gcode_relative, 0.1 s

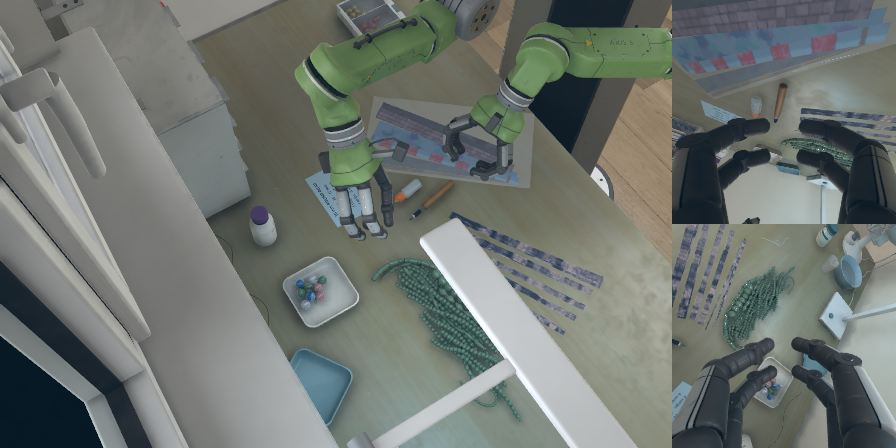R 496 -288 212, 46 37 -80, 88 -10 46, 18, tips 18 -18 146, 18 16 147, -18 16 147, -18 -16 147. L 272 -170 93, 40 -37 -84, 38 90 -21, 28, tips 18 22 131, 18 -22 131, -18 -22 131, -18 22 131. Camera 1046 -162 1259, -45 -16 -88, -25 97 -4

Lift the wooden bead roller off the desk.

T1 G91 G1 X5.4 Y6.0 Z-2.2 A-1.5 B0.2 C1.7 S18.9
T2 G91 G1 X-0.7 Y-5.1 Z-9.5 A2.6 B-2.8 C-2.4 S27.9
